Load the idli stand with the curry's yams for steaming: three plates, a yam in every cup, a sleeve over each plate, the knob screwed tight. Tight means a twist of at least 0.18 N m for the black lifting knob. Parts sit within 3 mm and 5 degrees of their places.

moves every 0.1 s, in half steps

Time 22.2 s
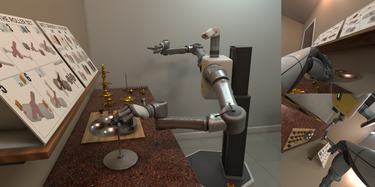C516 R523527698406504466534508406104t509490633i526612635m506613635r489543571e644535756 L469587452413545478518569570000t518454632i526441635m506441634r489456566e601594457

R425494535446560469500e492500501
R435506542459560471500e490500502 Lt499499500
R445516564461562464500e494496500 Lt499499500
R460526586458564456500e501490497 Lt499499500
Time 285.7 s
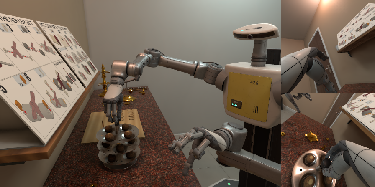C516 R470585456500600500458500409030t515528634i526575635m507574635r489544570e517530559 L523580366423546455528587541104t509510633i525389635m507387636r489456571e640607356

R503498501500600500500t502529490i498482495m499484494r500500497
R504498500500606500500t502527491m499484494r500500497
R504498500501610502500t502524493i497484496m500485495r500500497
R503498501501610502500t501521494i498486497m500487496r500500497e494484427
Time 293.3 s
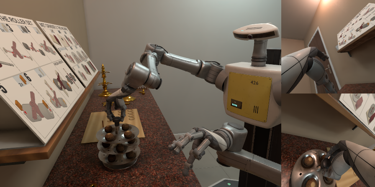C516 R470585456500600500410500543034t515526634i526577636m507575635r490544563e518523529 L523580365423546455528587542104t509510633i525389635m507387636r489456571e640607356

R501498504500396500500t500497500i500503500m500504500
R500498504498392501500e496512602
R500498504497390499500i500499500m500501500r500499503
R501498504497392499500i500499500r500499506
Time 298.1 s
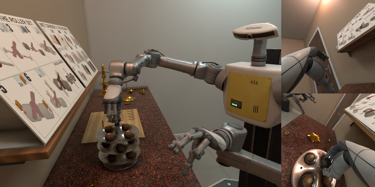C516 R469585457500600500467500406031t515529634i526576635m507576635r490544570e517531559 L522580366423546455528587541104t509510633i525389635m507387636r489456571e641607356

R504498500500592500500t502527491i498484496m499487495r500500497
R504498500500602500500t502528490i498483495m499486495r500500497
R504498499500606500500t502528490i497482495r500500497
R502498499501610502500t502529490r500500497
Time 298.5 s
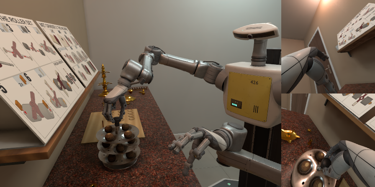C516 R470585457501600500413501450028t515530633i526575635m506574634r490544566e518526557 L523580366423546455528587541104t509510633i525389635m507387636r489456571e641607356

R502498499501610502500t502528490r500500497e495484419
R502498499501610502500t502526491i498484496m500489496r500501497
R502498499501610502500t501523493i498486497m500491497r500501497
R500498500503610501500t501521494i498488497m501492497r500501497e504494385
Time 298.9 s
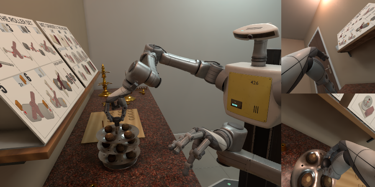C516 R470585456501600498403501525028t515529634i526574635m506573634r490545562e517523541 L523580365423546455528587541104t509510633i525389635m507387636r489456571e640607356

R501498502503604501500t501514496i499492498m500495498r500500499
R503498501503586501500t500505499i500498500m500499500r500500501
R503498501503558501500t500501500i500501500m499500500
R501498502503510501500t500500499i500501500m500501500
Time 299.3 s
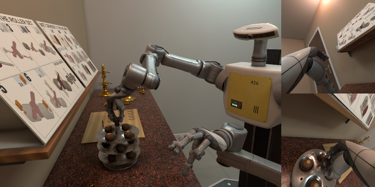C516 R470585456500600499428500569032t515527634i526575636m506574635r490545563e518524524 L523580365423546455528587542104t509510633i525389635m507387636r489456571e640607356

R501498504503466501500t500500499i500501500e498496522
R500498506500426500500i500501500m500501500
R500498504500404500500t500498500i500503500m500503500
R500500504500394500500e493508601
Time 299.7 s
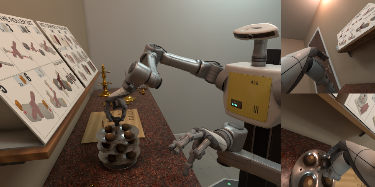C516 R470585456500600500405500532034t515526633i526577636m506576635r490545563e517523535 L523580365423546455528587541104t509510633i525389635m507387636r489456571e641607356

R501500504497390499500i500501500m500501500
R501498504497390499500i500499500m500499500
R501498504497390499500t500499501m500499500r500499503e503520582
R501498502497392499500m501500501r500499506
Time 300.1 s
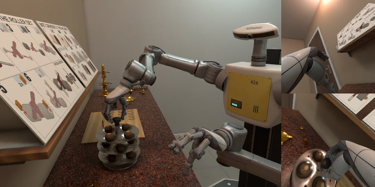C516 R470586456501600501414501449037t514524634i526578636m506577635r490544565e517526554 L523580366423546455528587541104t509510633i525389635m507387636r489456571e641607356

R499496503497392499500r500499506
R499496503496396501500
R500496500496402501500t500502500i499498500m500498500r500500503
R500496500497418499500t501505500i499495500m500495500
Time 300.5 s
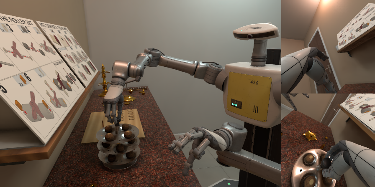C516 R469585457499600501468500405036t514525634i526577636m507576636r490543570e517530560 L523580366423546455528587541104t509510633i525389635m507387636r489456571e641607356

R502496499497438499500t501508499i499495499m500496499r500500501
R504498500497480499500t501517496i499491498m500492497r500501497
R505498502500524500500t502524492i499488496m500490495r500500497
R505496502502564499500t502522493i499489497r500500497
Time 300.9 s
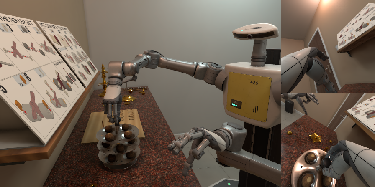C516 R469585457500600500473500404029t515529634i526575635m507574635r490544568e516532559 L522580366423546455528587541104t509510633i525389635m507387636r489456571e640607356

R504496500500588500500t502524493i498486497m499488496r500500497
R504496500498600501500t502526492i498484496m499486496r500500497
R506496500498606501500t502525492r500500497
R504498499501608502500t502523493i498486497m500488496r500501497
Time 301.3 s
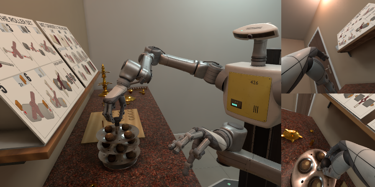C516 R470585457501600500417501444029t515530634i526575635m506573635r490544565e518527558 L523580366423546455528587541104t509510633i525389635m507387636r489456571e641607356

R504498499501608502500t501519494i498488497m500490496r500501497e495482425
R504498499501610502500t501515496i499490498m500493498r500501497
R502498499501610502500t500513497i499492498m500494498
R502498499501610502500t500511497i499493498m500495498r499501498e502488386
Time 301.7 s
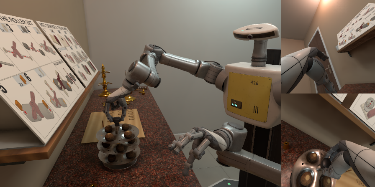C516 R470585457501600499401501517030t515528634i526575635m507573635r490545561e517524543 L523580365423546455528587541104t509510633i525389635m507387636r489456571e640607356

R502498499503608501500t500510498i499494499m500496499
R502496499503594501500t500505499i500498500m500498500r500501500
R502498499503574501500t500501500i500501500m500501500r501499501
R503498501501546502500t500501500
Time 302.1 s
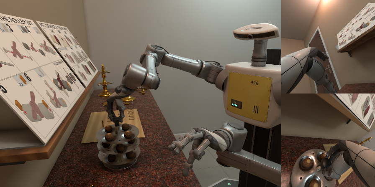C516 R470585456501600499428501569032t515527634i526576636m507574635r489545561e518523524 L523580365423546455528587542104t509510633i525389635m507387636r489456571e640607356

Rt500500499i500501500m500501500
Rt500499500i500501500m500501500
Rt500498500i500502500m500502500
Rt500497500i500503500m500503500
R501496502501486502500i500502500m500502500r500500501
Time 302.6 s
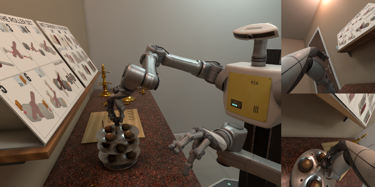C516 R470585456500600500431500572037t514525634i526578636m507577635r490545561e518524522 L523580365423546455528587542104t509510633i525389635m507387636r489456571e640607356

R499496503501464502500i499500500r500499505
R499496503500436500500r500499506e495492553
R500498504500412500500r500499506
R501498504500396500500r499500505
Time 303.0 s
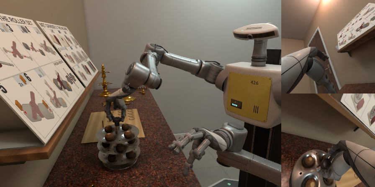C516 R470585456500600500412500547038t514523634i525578636m507578635r490544567e518522533 L523580365423546455528587542104t509510633i525389635m507387636r489456571e641607356

R501500504499392498500
R501500504497392499500r500500502e499518599
R501498504497392499500r500500501
R501498504497392499500
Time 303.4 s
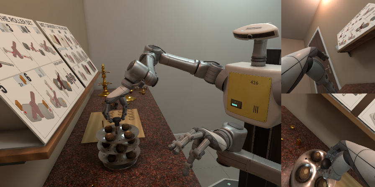C516 R470585456500600501406500465038t514523634i525578636m507578635r489544571e517525552 L523580366423546455528587541104t509510633i525389635m507387636r489456571e641607356

R499498503497392499500e504514550
R499498503496394500500
R500496500496398500500
R500496500497410499500t500503500i500496500m500496500e485544489
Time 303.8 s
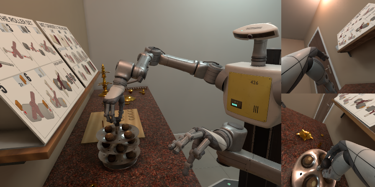C516 R470585457500600501455501411038t514523634i525578636m507578635r489544571e518528560 L523580366423546455528587541104t509510633i525389635m507387636r489456571e640607356

R499496498497428499500t501504500i500495500m500495500
R502498499i500495500
R504498500499508498500t499500500i500498500m500499500
R505498502500550500500t501511497i499494498m500495498r500500499
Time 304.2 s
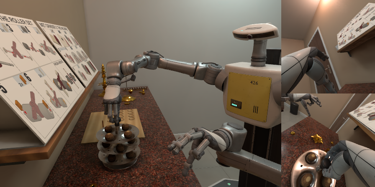C516 R469585456500600500481500402033t515526634i526575636m507574636r489544571e516533558 L522580365423546455528587541104t509510633i525389635m507387636r489456571e640607356

R503498503500580500500t502523494i499488497m500490496r500500497
R503498503500596500500t503529490i498484495m500486494
R504498500501604502500t502528490m499486494r500500497
R504498500501608502500t502526491i498483495m499485494r500500497e498480456
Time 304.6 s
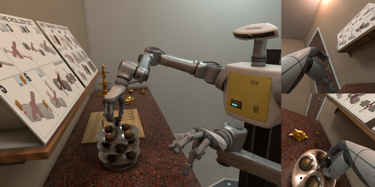C516 R470585457501600500428501431028t515530633i526574635m507573635r489544568e518527559 L523580366423546455528587541104t509510633i525389635m507387636r489456571e640607356

R504498499499608503500t502525492i498484496m499486495r500500497
R502498499499610503500t502523493i498485496m500487496r500501497
R502498499501610502500t501520494i498488497m500489497r500501497e496484399
R502498499503610501500t501516496i498490498m500492498r500501497
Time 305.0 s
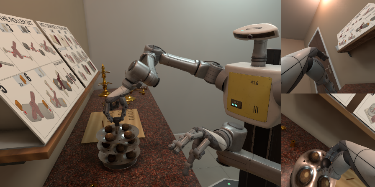C516 R470585456500600499400500500028t515529634i526574635m506573635r489545564e517524545 L523580366423546455528587541104t509510633i525389635m507387636r489456571e640607356

R502498499503610501500t500512497i498492498m500494498r500501497
R502498499501602502500t500508498i499495499m500496499r500500499e508504390
R503498501501582502500t500502500i500499500m500499500r500500501
R503498501503548501500t500501500i501501500m500501500r500499502
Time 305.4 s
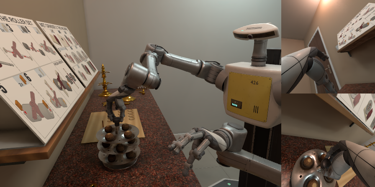C516 R470585456500600499419500559030t515527634i526574636m506573635r489545562e518523525 L522580365423546455528587542104t509510633i525389635m507387636r489456571e640607356

R501498502503502501500t500501500i500501500
R501500502501456502500t500500499i500501500m500501500r500500501
R500500504500422500500i500501500e493496573
R500498504500402500500t500497500i500503500m500503500
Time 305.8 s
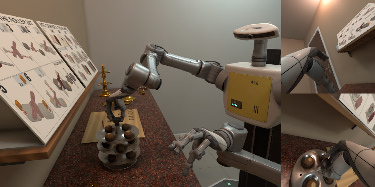C516 R470585456500600501411499546033t515526634i526576636m506575636r489545564e518523531 L523580365423546455528587542104t509510633i525389635m507387636r489456571e640607356

R501498504498392501500m500504500
R501498504497390499500t500497500m500502500e498512601
R501498504497392499500t500499500r500499502
R501498504497392499500r500499505
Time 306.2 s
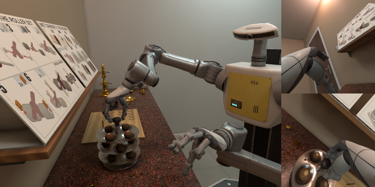C516 R470585456500600501404500472039t514523634i526578636m506578636r489544564e517524550 L523580366423546455528587541104t509510633i525389635m507387636r489456571e641607356

R500498504497392499500r500499506
R497496503497392499500
R498496501497396499500
R500496500496404500500t500501501i499497500m500497500r500500502
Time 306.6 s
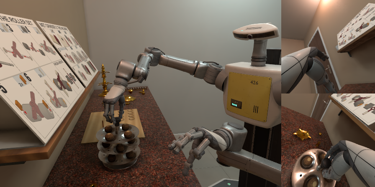C516 R469585457500600501449501414039t514523634i526578636m506577636r489543570e518529559 L523580366423546455528587541104t509510633i525389635m507387636r489456571e640607356

R502498499496420500500t501504501i499494500m500495500
R502498499497446499500
R502498499499490498500t500502499i500498499m500499499
R503496503500534500500t500507498i500495498m500497498r500500498
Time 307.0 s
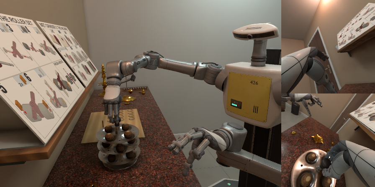C516 R469585456500600500484500401032t514526635i526575636m506574636r489543572e516533558 L522580365423546455528587541104t509510633i525389635m507387636r489456571e640607356

R504496505500570500500t501504500i500497500m501498500r501500500
R505498502500590500500t501508499i499494499m500495499r500500499
R504498500500602500500t501518495i498488497m500489496r500500498
R504500500501606502500t502525492i498484495m499485494r500500497
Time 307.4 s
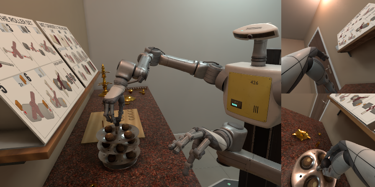C516 R470585457501600500433501426030t515529634i526575636m507574635r489544570e518527559 L523580366423546455528587541104t509510633i525389635m507387636r489456571e640607356

R504498499499608503500t501519495i498487497m500488496r500500497e496482444
R504498499499610503500t501516496i498489498m500490497r500500497
R502498499501610502500t501515496i498491498m500492497r500500497
R502498499503610501500t501512497i498492498m500494498r500500497e497490392
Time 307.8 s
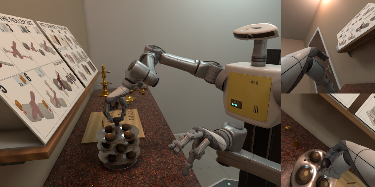C516 R470585456500600499400500492029t515528634i526574636m507573635r489544566e517524547 L523580366423546455528587541104t509510633i525389635m507387636r489456571e640607356

R502498499503610501500t500509498i499494499m500496499r500501497
R502498499503606501500t500507499i499496499m500497499e507498384
R503498501503590501500t500503500i500499500m500499500r500500501
R503498501503568501500t500501500i500501500m500500499
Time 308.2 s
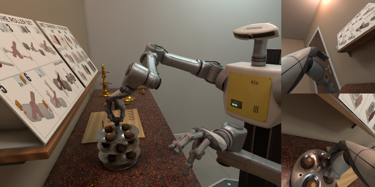C516 R470585456500600500420500559031t515527634i526574636m507573635r489544563e518523527 L523580365423546455528587542104t509510633i525389635m507387636r489456571e640607356

R503498501501540502500t500500499m500501500
Ri500501500
Rt500499500i500501500m500501500
Rt500498500i500503500m500503500
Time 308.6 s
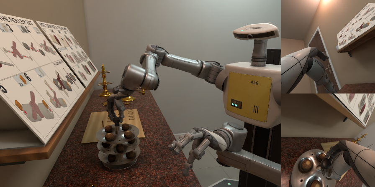C516 R470585456500600500431500573033t514526634i526576636m507575635r489544565e518524522 L523580365423546455528587541104t509510633i525389635m507387636r489456571e640607356

R501498502500498500500t499497500i500503500
R501498502500480500500r500500502
R501498502500458500500t500499500r500500504e498492533
R501498504500430500500i499500500r500500505
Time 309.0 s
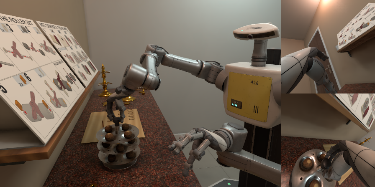C516 R470585456500600500422499562039t514523634i526579636m507577635r489544567e518523525 L523580365423546455528587542104t509510633i525389635m507387636r489456571e641607356

R501498504500408500500
R502500506499396498500r500500502
R500500506499392498500e496512602
R500498504497390499500r500500501
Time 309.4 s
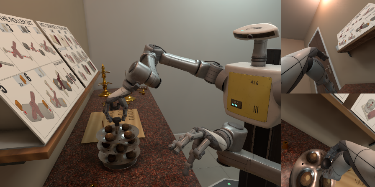C516 R470586456500600501400500498039t514523634i525578636m507578635r489544571e517524544 L523580365423546455528587541104t509510633i525389635m507387636r489456571e641607356

R501498502497392499500
R501498502497392499500e504520567
R501498502497392499500
R499496503496396500500
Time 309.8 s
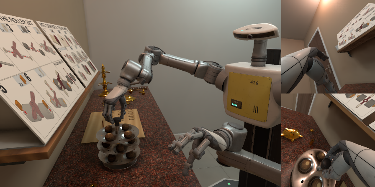C516 R470586456500600502429501429039t514523634i525578636m507578635r489544571e518527558 L523580366423546455528587541104t509510633i525389635m507387636r489456571e640607356

R498496501496400500500i500498500m500499500
R498496501496414500500t501504500i500494499m500496500
R502498499497432499500t501505500m500495500
R504498500499472498500i500499500
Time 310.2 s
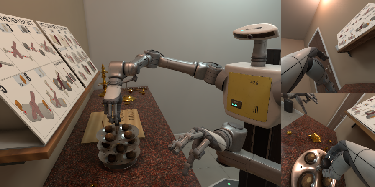C516 R469585456499600500482500402033t515526634i525576636m507575635r489544571e516533558 L522580365423546455528587541104t509510633i525389635m507387636r489456571e640607356

R504498500500516500500t500503499i500497499m500498499
R503496503500558500500t501515496i499491498m500493497r500500498
R503498503500584500500t502526492i498485496m499487495r500500497
R504498500500598500500t503529490i498483495m499485494r500500497
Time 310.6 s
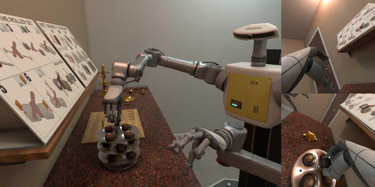C516 R469586457500600500454500411029t515529633i526575635m507573635r489544569e518529560 L523580366423546455528587541104t509510633i525389635m507387636r489456571e640607356

R504498500500604500500t503529490i498482495m499485494r500500497
R504498500499608503500t502527491r500500497
R504498499499610503500t502526492i498484496m500486495r500500497
R504498499501610502500t501523493i498486497m500488496r500500497e494484410
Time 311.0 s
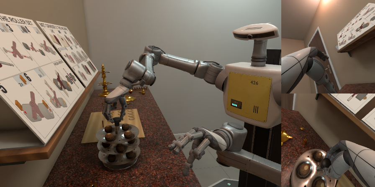C516 R470586457500600500406500466028t515529634i526574635m506572635r489544566e517526553 L523580366423546455528587541104t509510633i525389635m507387636r489456571e640607356

R502498499501610502500t501520494i498488497m500490497r500501497
R502498499501610502500t501516496i498490498m500492498r500501497e502486388
R502498499503610501500t500513497i499492498m500494498r500501497
R502498499503598501500t500507499i499496499m500497499r500500499
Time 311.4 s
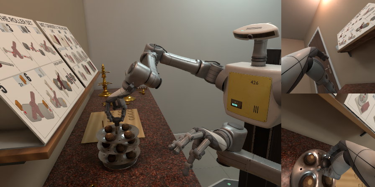C516 R470586456501600499409501540029t515528634i526574635m506572635r489545562e518523533 L523580365423546455528587541104t509510633i525389635m507387636r489456571e640607356

R502498499503578501500t500501500i501500500m500500499r500499502
Rt500501500i500501500m500501500
R503498501501494502500t500500499i500501500
R501498504501448502500i500501500m500501500e495494543
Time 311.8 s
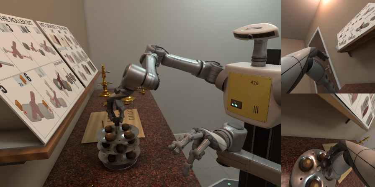C516 R470586456500600500424500566032t515527634i526576636m506574635r489544564e518524524 L523580365423546455528587542104t509510633i525389635m507387636r489456571e640607356

R500498504500416500500t500499500i500501500
R500498504498398501500t499497500i500503500m500503500
R501500504498392501500t499497500m500503500e496508602
R501498504498392501500i500501500m500502500
